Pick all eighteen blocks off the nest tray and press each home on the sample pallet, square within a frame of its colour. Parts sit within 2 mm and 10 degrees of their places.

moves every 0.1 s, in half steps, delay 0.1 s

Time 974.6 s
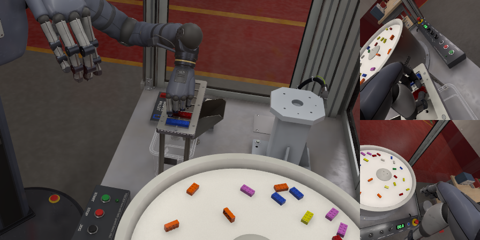C538 R461584395500600500567500426096t515488623i521606624m504606625r487607622l472604602e371569399 L505684489499600500519500598003t518467610i518442612m507455562r490457555l478458550e466662568

L503482497504500504500
L499492499501500501500
L493502502496500496500
L497492500499500499500
L504480496506500503500
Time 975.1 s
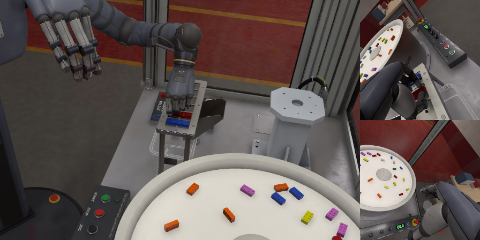C538 R461584395500600500567500426096t515488623i521606624m504606625r487607622l472604602e371569399 L505684489500600499519500598003t518466610i518442612m507455562r490457555l478458550e465662569

L503484497
L500490500497500497500
L499492501
hold
L500492500
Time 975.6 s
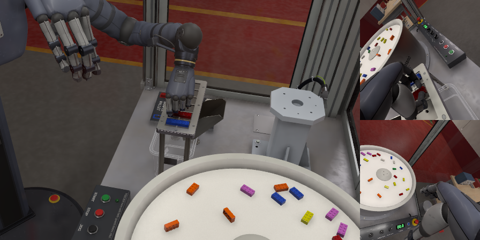C538 R461584395500600500567500426096t515488623i521606624m504606625r487607622l472604602e371569399 L505684489499600501519499598003t518467610i518442612m507455562r490457555l478458550e466662568

hold
L500494500
L496500502497498497500e492510500
L492504503
L499492499501500501500
L504482496506502505500
L499492499501500501500
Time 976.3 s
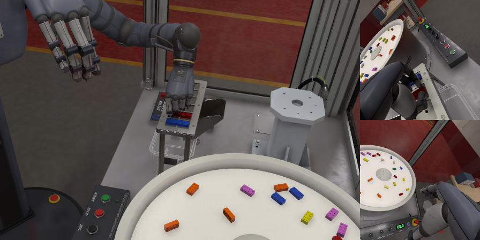C538 R461584395500600500567500426096t515488623i521606624m504606625r487607622l472604602e371569399 L505684489500600500518500598003t518467610i518442612m507455562r490457555l478458550e465663568

L492502503494500495500
L497492500499500499500
L503482497504500504500
L499492499501500501500
L492502503496500496500
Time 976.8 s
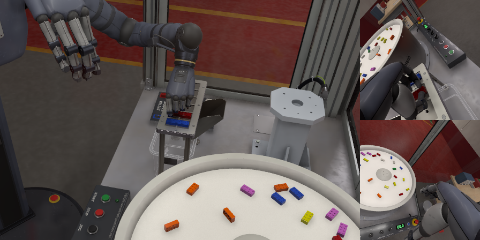C538 R461584395500600500567500426096t515488623i521606624m504606625r487607622l472604602e371569399 L505684489498600502519499598003t518467610i518442612m507455562r490457555l478458550e466662568

L497492500499500499500
L503482497504500504500
L499492499501500501500
L492502503494500495500
L497492500497500497500
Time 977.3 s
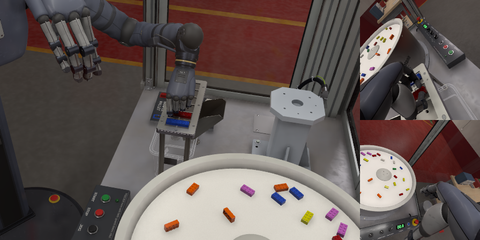C538 R461584395500600500567500426096t515488623i521606624m504606625r487607622l472604602e371569399 L505684489498600501519499598003t518467610i518442612m507455562r490457555l478458550e466662568

L503482497504500504500
L499492499501500501500
L493502502496500496500
L497492500499500499500
L503482497504500504500
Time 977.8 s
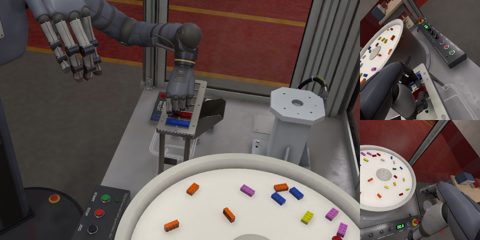C538 R461584395500600500567500426096t515488623i521606624m504606625r487607622l472604602e371569399 L505684489500600499519501598003t518467610i518442612m507455562r490457555l478458550e465662569

L499492499501500501500
L492502503496500496500
L497492500500500497500
L503482497504500504500
L499492499500500500500
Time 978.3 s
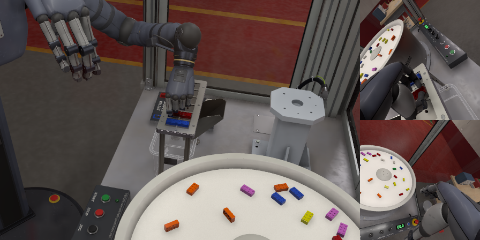C538 R461584395500600500567500426096t515488623i521606624m504606625r487607622l472604602e371569399 L505684489500600500519500598003t518467610i518442612m507455562r490457555l478458550e466662569

L493502502494500495500
L497492500499500499500
L503484497506500505500
L499492499501500501500
L492502503494500495500
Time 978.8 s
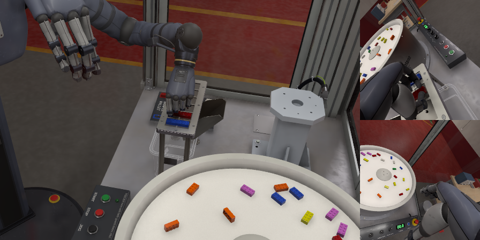C538 R461584395500600500567500426096t515488623i521606624m504606625r487607622l472604602e371569399 L505684489498600502519499598003t518467610i518442612m507455562r490457555l478458550e467662568

L497492500499500499500
L503484497504500504500
L499492499501500501500
L493502502495500493500
L497492500499500499500
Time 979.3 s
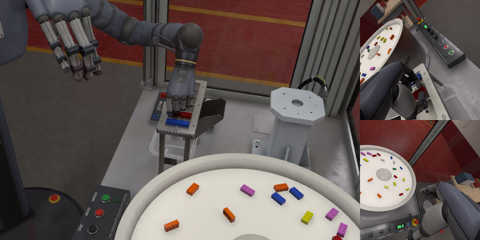C538 R461584395500600500567500426096t515488623i521606624m504606625r487607622l472604602e371569399 L505684489498600501519499598003t518467610i518442612m507455562r490457555l478458550e466662568

L503484497504500504500
L499492499501500501500
L492502503496500496500
L497492500499500499500
L503484497504500504500
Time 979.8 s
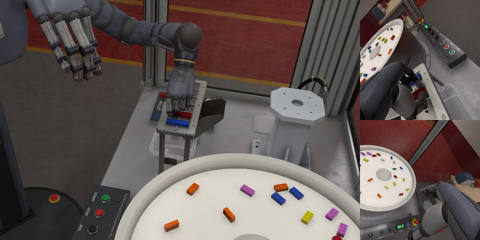C538 R461584395500600500567500426096t515488623i521606624m504606625r487607622l472604602e371569399 L505684489500600500518500598003t518467610i518442612m507455562r490457555l478458550e466662569

L499492499501500501500
L493502502494500495500
L497492500499500499500
L503484497504500504500
L499492499501502501500
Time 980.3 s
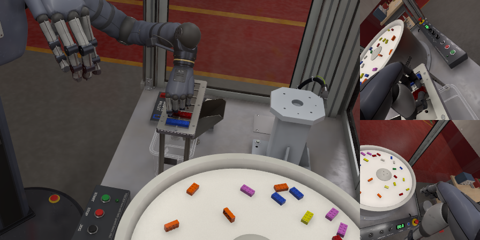C538 R461584395500600500567500426096t515488623i521606624m504606625r487607622l472604602e371569399 L505684489500600500518500598003t518467610i518442612m507455562r490457555l478458550e466662569

L492502503495500493500
L497494500499500499500
L504484496506500505500
L499492499501500501500
L492502503494500495500
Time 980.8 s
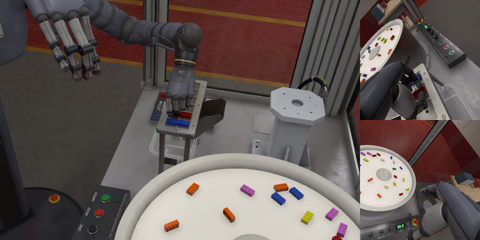C538 R461584395500600500567500426096t515488623i521606624m504606625r487607622l472604602e371569399 L505684489498600502519499598003t518467610i518442612m507455562r490457555l478458550e467661568

L497494500499500499500
L503484497506500505500
L499492499501500501500
L493502502494500495500
L497494500499500499500
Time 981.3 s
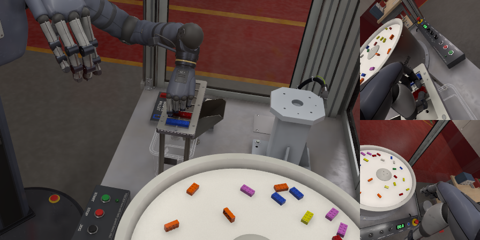C538 R461584395500600500567500426096t515488623i521606624m504606625r487607622l472604602e371569399 L505684489498600501519499598003t518467610i518442612m507455562r490457555l478458550e467661569

L504484498504500504500
L499492499501500501500
L493502502495500493500
L497494500499500499500
L504484498506500505500
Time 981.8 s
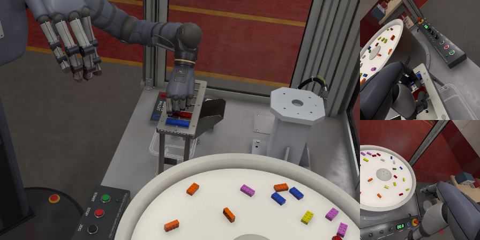C538 R461584395500600500567500426096t515488623i521606624m504606625r487607622l472604602e371569399 L505684489500600500519500598003t518467610i518442612m507455562r490457555l478458550e466661570

L499494499501500501500
L493502502495500493500
L497494500499500499500
L504484498505500507500
L500494500501500501500
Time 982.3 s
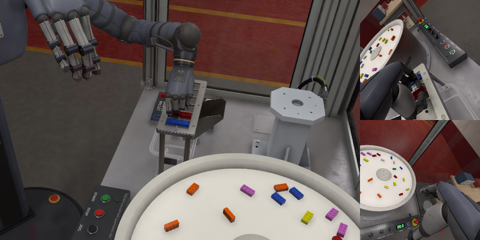C538 R461584395500600500567500426096t515488623i521606624m504606625r487607622l472604602e371569399 L505684489500600500519500598003t518467610i518442612m507455562r490457555l478458550e466661570

L492502503495500493500
L497494500498500496500
L504484498503500505500
L500494500500500503500
L493502502497500495500
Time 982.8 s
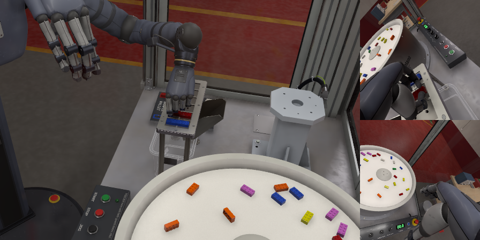C538 R461584395500600500567500426096t515488623i521606624m504606625r487607622l472604602e371569399 L505684489498600501519499598003t518467610i518442612m507455562r490457555l478458550e467660569

L497494500500500497500
L504484498504500504500
L500494500501500501500
L493502502495500493500
L497494500499500499500
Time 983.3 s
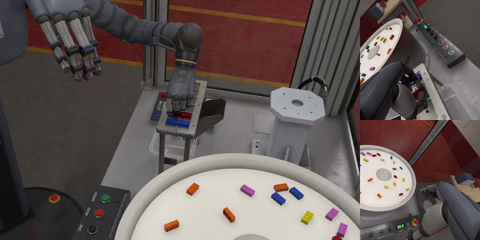C538 R461584395500600500567500426096t515488623i521606624m504606625r487607622l472604602e371569399 L505684489498600501519499598003t518467610i518442612m507455562r490457555l478458550e467660569

L505484497505500507500
L504486498
L500490500498500496500
L499492501
L500492500
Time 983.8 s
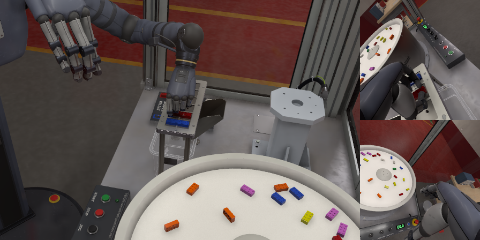C538 R461584395500600500567500426096t515488623i521606624m504606625r487607622l472604602e371569399 L505684489498600502519499598003t518467610i518442612m507455562r490457555l478458550e467660569

hold
hold
L494500500497500497500
L492504500496500496500
L497494497501500501500
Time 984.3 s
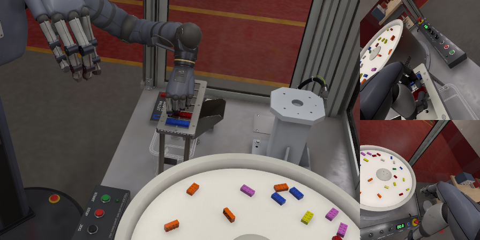C538 R461584395500600500567500426096t515488623i521606624m504606625r487607622l472604602e371569399 L505684489500600500519500598003t518467610i518442612m507455562r490457555l478458550e466660570

L504484496506500508500
L500494497501500501500
L492502500495500493500
L497494500497500497500
L504484496505500507500
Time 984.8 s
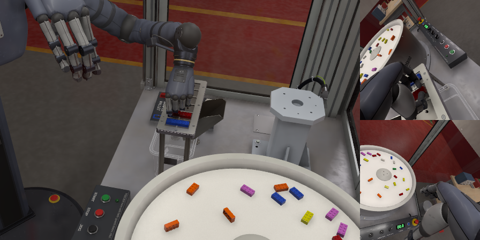C538 R461584395500600500567500426096t515488623i521606624m504606625r487607622l472604602e371569399 L505684489501600500519500598003t518467610i518442612m507455562r490457555l478458550e466660570

L500494497501500501500
L492502500495500493500
L497494497499500499500
L504484496505500507500
L499494499501500501500
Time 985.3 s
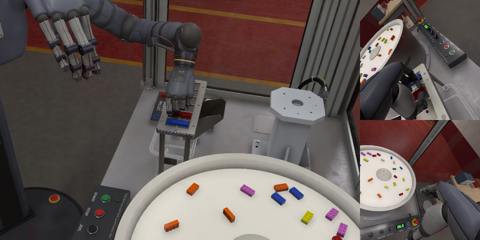C538 R461584395500600500567500426096t515488623i521606624m504606625r487607622l472604602e371569399 L505683489498600501519499598003t518467610i518442612m507455562r490457555l478458550e467660570

L492502500494500492500
L497494497497500497500
L504484496505500507500
L500494497501500501500
L492502500495500493500
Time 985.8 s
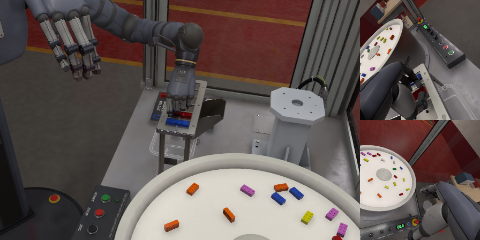C538 R461584395500600500567500426096t515488623i521606624m504606625r487607622l472604602e371569399 L505683489497600502519499598003t518467610i518442612m507455562r490457555l478458550e468660569

L496494499499500499500
L504484496505500507500
L497492497501500501500
L492500500494500492500
L496492499497500497500
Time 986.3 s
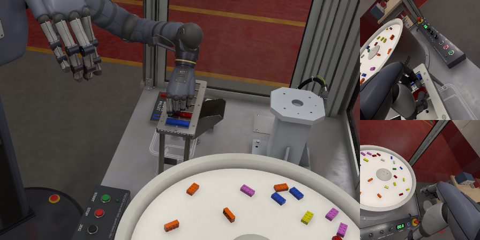C538 R461584395500600500567500426096t515488623i521606624m504606625r487607622l472604602e371569399 L505684489499600501519499598003t518467610i518442612m507455562r490457555l478458550e468660570

L504484496505500507500
L497492497501500501500
L492500500495500493500
L496492499499500499500
L503484494505500507500
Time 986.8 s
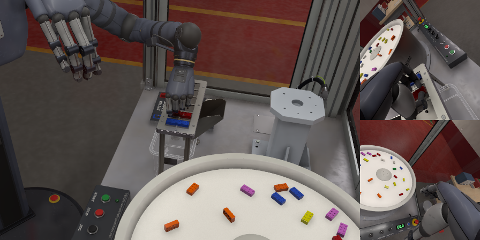C538 R461584395500600500567500426096t515488623i521606624m504606625r487607622l472604602e371569399 L505684489500600500518500598003t518467610i518442612m507455562r490457555l478458550e467660571

L497492497501500501500
L492498500494500492500
L496492499497500497500
L501484496505502507500
L497492497501502501500
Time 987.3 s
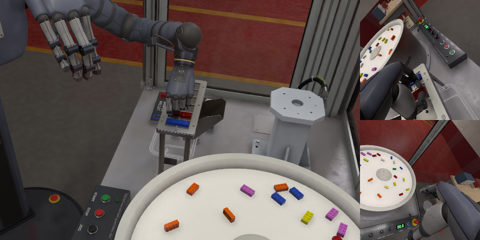C538 R461584395500600500567500426096t515488623i521606624m504606625r487607622l472604602e371569399 L505683489498600501519499598003t518467610i518442612m507455562r490457555l478458550e467660571

L490498499495500493500
L494492497497500497500
L501484496503500505500
L497492497501500501500
L490498499495500493500
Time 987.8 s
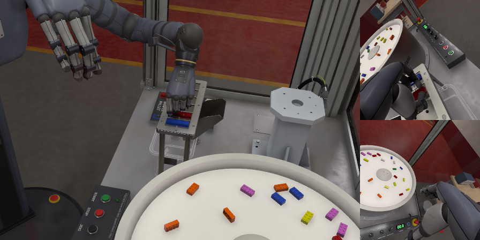C538 R461584395500600500567500426096t515488623i521606624m504606625r487607622l472604602e371569399 L505683489497600502519499598003t518467610i518443612m507455562r490457555l478458550e468659570

L494492497499500499500
L501484496505500507500
L496490496501500501500
L490496499495500493500
L494490497497500497500
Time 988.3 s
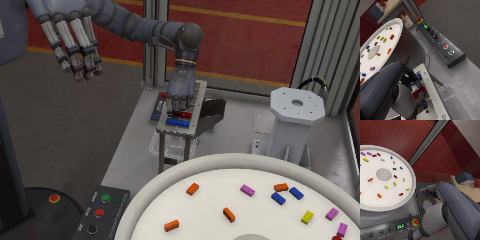C538 R461584395500600500567500426096t515488623i521606624m504606625r487607622l472604602e371569399 L505683489499600501518499598003t518467610i518442612m507455562r490457555l478458550e468659570

L501484496503500505500
L496490496501500501500
L490496499495500493500
L494490497497500497500
L501484496503502505500
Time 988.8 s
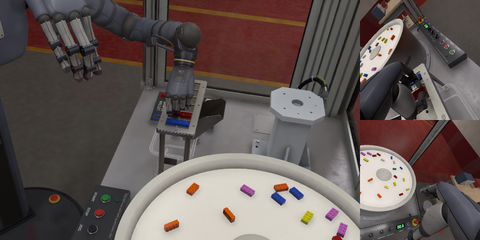C538 R461584395500600500567500426096t515488623i521606624m504606625r487607622l472604602e371569399 L505683489500600500518500598003t518467610i518442612m507455562r490457555l478458550e467659571

L496490496501502501500
L490496499495500493500
L494490497497500497500
L501484496502500507500
L496490496501500501500
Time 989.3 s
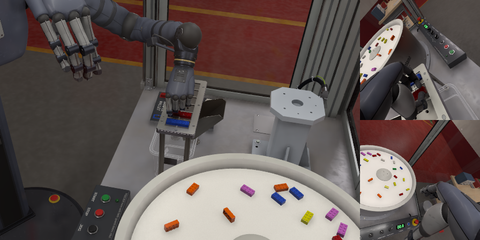C538 R461584395500600500567500426096t515488623i521606624m504606625r487607622l472604602e371569399 L505683489499600501519499598003t518467610i518442612m507455562r490457555l478458550e467659571

L490496499497500492500
L494490497499500499500
L501484496502500507500
L496490496500500500500e506490503
L490496499497500492500
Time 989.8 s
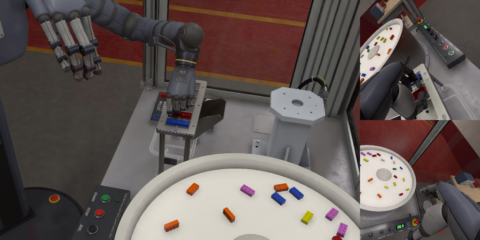C538 R461584395500600500567500426096t515488623i521606624m504606625r487607622l472604602e371569399 L505683489497600502519499598003t518467610i518443612m507455562r490457555l478458550e468658570

L494490497499500499500
L501484496503500508500
L501486496502500504500
L500490497498500496500t503473480
L499492499497500495500
